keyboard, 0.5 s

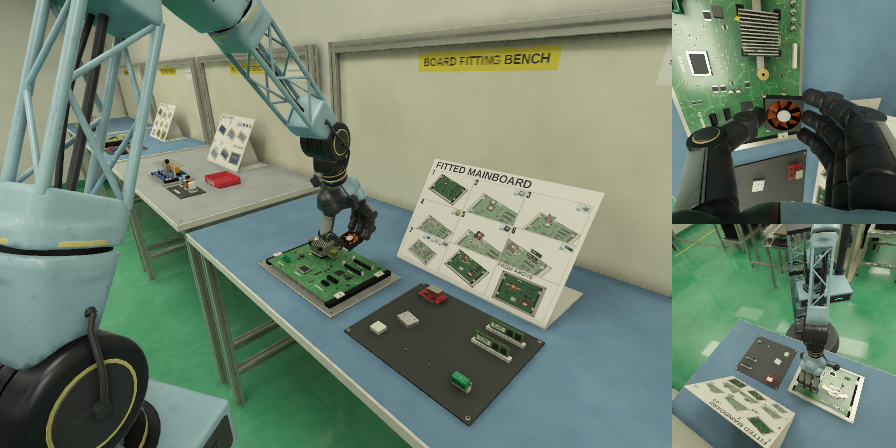R 15 416 855, 16 95 27, 78 -29 56, 45, tips 0 -35 176, 30 32 178, 0 33 178, -30 31 178. Base. Camera 527, -2 41 91, 100 5 0

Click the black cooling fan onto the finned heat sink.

> a65 f14 w61 k15 q1 j8 x15
